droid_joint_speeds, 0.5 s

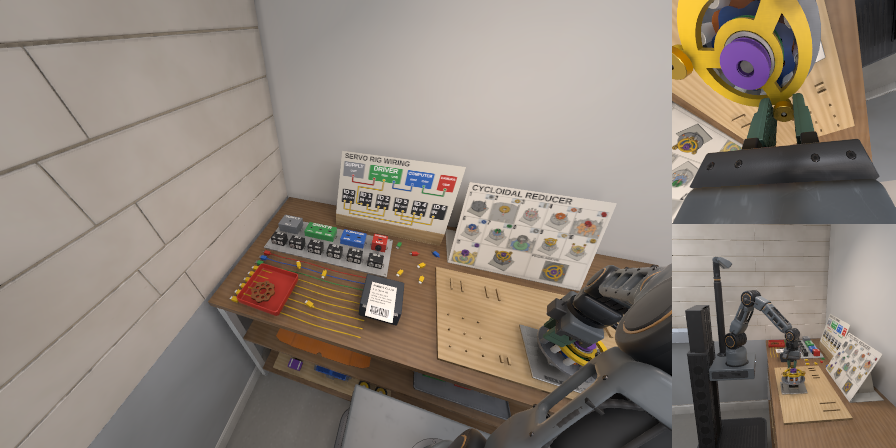R joints 34 21 110 0 49 75, 410 -238 128, 0 0 -100, -95 32 0, 23. Torso joints 463. Base. Head 18 42. Camera 20 192 697, 71 23 -67, 31 -95 0

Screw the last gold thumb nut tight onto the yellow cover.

[0.00, 0.00, 0.00, 0.00, 0.01, 0.01, 0.59, 0.000, 0.000, 0.000, 0.000, 0.00, 0.00]
